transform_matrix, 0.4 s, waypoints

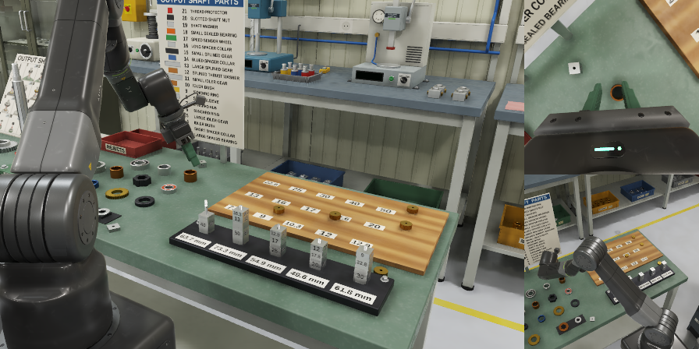R 672 232 46, 30 -22 -93, -59 -81 0, 36. Base. Camera -263 -513 468, 81 45 -37, 50 -87 2
matrix: 0.752 -0.585 0.304 0.672 -0.541 -0.811 -0.224 0.232 0.378 0.004 -0.926 0.046; gripper: 0.036
base: 0.000 0.000 0.000

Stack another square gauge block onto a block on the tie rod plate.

matrix: 0.752 -0.584 0.307 0.753 -0.538 -0.812 -0.227 0.271 0.382 0.006 -0.924 0.037
